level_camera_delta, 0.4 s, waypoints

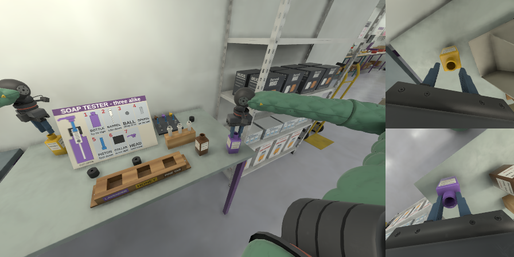R 229 424 541, 0 100 0, -99 0 -11, 31. L -747 389 531, 0 100 0, 97 0 -24, 47. Base. Camera 540, 0 58 82, 100 0 0

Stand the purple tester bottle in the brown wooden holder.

R462467469500511500496 L500500500 B500500500
